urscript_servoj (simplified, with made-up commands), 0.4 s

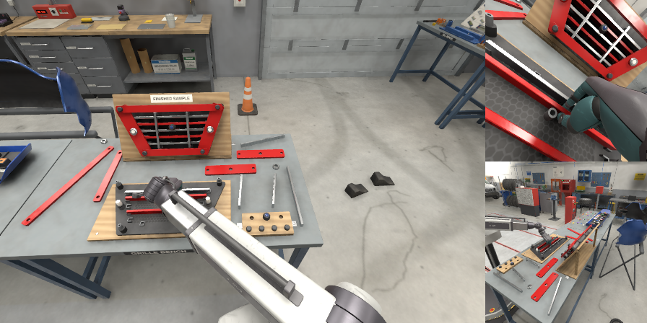R joints -46 81 111 -29 -56 59, 566 444 33, 0 5 -100, 100 -1 -1, 0, tips 16 39 122, 16 59 122, 7 32 70, -8 28 64, -17 31 57. Torso joints 695. Base. Head -3 47. Camera 33 168 803, 68 -4 -73, -5 -100 0
servoj([-0.8018, 1.4181, 0.111, -0.5126, -0.9840, 1.0265])
rq_move(255)
set_thumb([0.016, 0.039, 0.122])
set_index([0.016, 0.059, 0.122])
set_middle([0.007, 0.032, 0.070])
set_ring([-0.008, 0.028, 0.064])
set_little([-0.017, 0.031, 0.057])
set_torso([0.695])
set_base([0.000, 0.000, 0.0000])
set_head([-0.0528, 0.8183])

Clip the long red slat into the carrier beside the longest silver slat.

servoj([-0.8015, 1.3989, 0.114, -0.5185, -0.9676, 1.0373])
set_thumb([0.023, 0.082, 0.092])
set_index([0.025, 0.017, 0.097])
set_ring([-0.008, 0.030, 0.063])
set_little([-0.016, 0.031, 0.058])
